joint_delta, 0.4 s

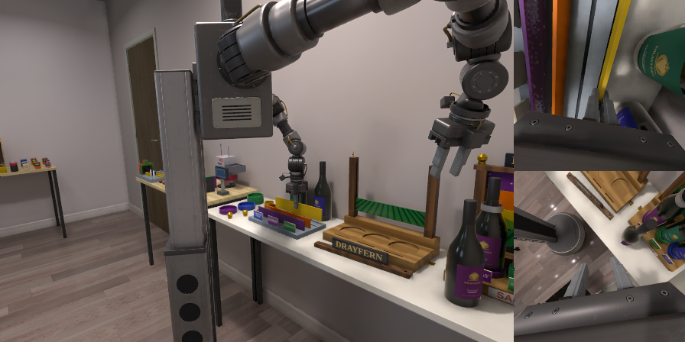R joints 111 48 -125 105 -53 22 -127, 506 -292 391, -4 34 -94, 99 10 0, 40. L joints 63 63 -123 91 -33 -12 59, 341 505 72, 0 0 -100, 83 55 0, 5. Torso joints 912. Base. Camera 20 -942 542, 9 98 -19, 99 -10 -4

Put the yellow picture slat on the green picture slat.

R499499500499500500499500 L625565501644373471464501 B500500500
